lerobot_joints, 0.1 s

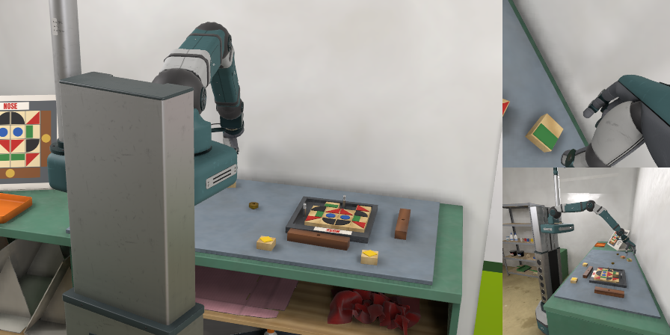R joints -22 75 61 6 -15, 731 277 91, 9 -13 -99, 83 56 0, 35, tips 15 12 124, 15 81 125, 6 44 74. Torso joints 810. Base. Camera -1081 -833 821, 82 47 -33, 51 -86 2
{"j1.pos": -22.0, "j2.pos": 74.7, "j3.pos": 61.0, "j4.pos": 6.3, "j5.pos": -15.0, "grip.pos": 36, "thumb_x.pos": 14.6, "thumb_y.pos": 12.4, "thumb_z.pos": 124.3, "index_x.pos": 15.1, "index_y.pos": 80.8, "index_z.pos": 125.2, "middle_x.pos": 6.4, "middle_y.pos": 43.6, "middle_z.pos": 74.1, "t1.pos": 810.1, "forward.pos": 0.0, "left.pos": 0.0, "turn_left.pos": 0.0}

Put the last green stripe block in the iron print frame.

{"j1.pos": -22.2, "j2.pos": 75.6, "j3.pos": 60.6, "j4.pos": 5.8, "j5.pos": -14.8, "grip.pos": 36, "thumb_x.pos": 14.8, "thumb_y.pos": 12.4, "thumb_z.pos": 124.3, "index_x.pos": 15.1, "index_y.pos": 81.0, "index_z.pos": 125.3, "middle_x.pos": 6.4, "middle_y.pos": 43.7, "middle_z.pos": 73.3, "t1.pos": 809.9, "forward.pos": 0.1, "left.pos": 0.0, "turn_left.pos": 0.0}
